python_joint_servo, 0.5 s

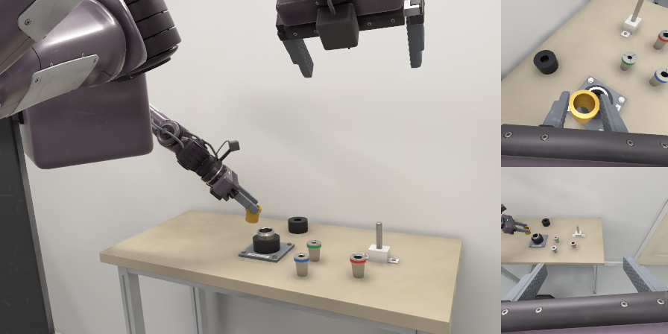R joints 111 143 -66 133 -79 46 -115, 268 -410 454, 70 44 -57, 55 -84 2, 110. L joints 78 62 -122 123 -3 -39 -98, 462 144 125, 64 -28 -72, -49 -87 -10, 42. Torso joints 876. Base. Camera -98 -751 434, 52 83 -19, 84 -54 -7
right.servo_j([1.942, 2.494, -1.158, 2.315, -1.378, 0.803, -2.010])
right.gripper.move(0.110)
left.servo_j([1.355, 1.091, -2.134, 2.148, -0.047, -0.687, -1.714])
left.gripper.move(0.042)
torso.move(0.876)
base.move(0.000, 0.000, 0.000)

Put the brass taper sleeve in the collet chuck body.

right.servo_j([1.943, 2.496, -1.158, 2.316, -1.378, 0.804, -2.011])
left.servo_j([1.209, 1.016, -2.164, 2.063, 0.370, -0.605, -1.875])
left.gripper.move(0.031)
